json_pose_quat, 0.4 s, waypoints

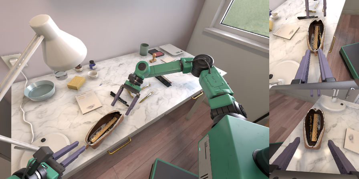R 503 -133 62, 19 77 -61, 97 -24 0, 80. L 552 99 90, -4 -79 -61, -99 12 -10, 21. Camera 341 197 539, 21 -70 -68, -93 -36 8
{"right": {"position": [0.503, -0.133, 0.062], "rotation": [0.270, -0.709, -0.552, -0.346], "gripper": 0.080}, "left": {"position": [0.552, 0.099, 0.090], "rotation": [0.301, 0.579, -0.685, 0.325], "gripper": 0.021}}

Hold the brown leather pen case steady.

{"right": {"position": [0.505, -0.113, 0.014], "rotation": [0.269, -0.714, -0.546, -0.347]}, "left": {"position": [0.552, 0.087, 0.056], "rotation": [0.304, 0.574, -0.689, 0.322]}}
